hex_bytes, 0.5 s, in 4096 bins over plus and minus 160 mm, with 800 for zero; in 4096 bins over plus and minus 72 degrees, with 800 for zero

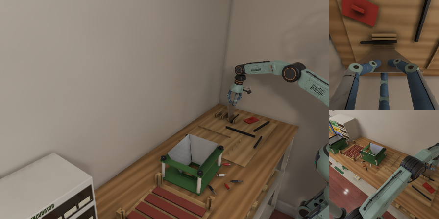R 507 768 1723, -9 99 7, -92 -5 -40, 19, tips 0 -17 146, 15 9 147, -15 9 147. Base. Camera 1739, 1 44 90, 100 -2 0

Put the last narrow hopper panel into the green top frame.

800800800800800800FD98008528007AF7D48038557DE803800800800
